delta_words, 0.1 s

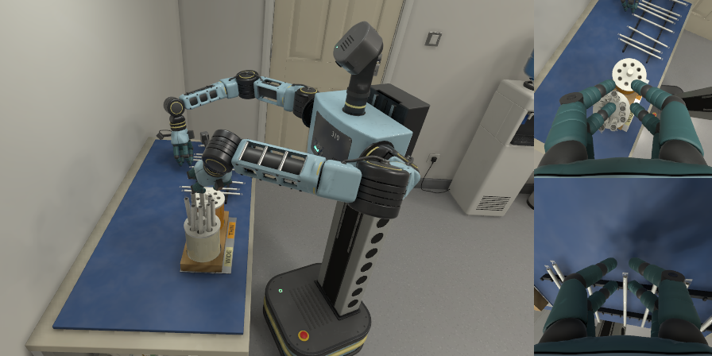R -277 738 1113, 16 97 -18, 1 18 98, 14, tips 19 -15 131, 19 15 131, -19 15 131, -19 -16 131. L -120 520 692, -25 78 57, 90 -3 43, 19, tips 19 18 131, 19 -18 131, -19 -18 131, -19 18 131. Base. Camera 795, 4 58 81, 100 -7 0

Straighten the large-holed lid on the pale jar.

R right 0 close 1t500501500i500499500m500500500r500499500 L down 3 tipaway 0 open 1t500500500i500500500m500500500r500500500 B500500500
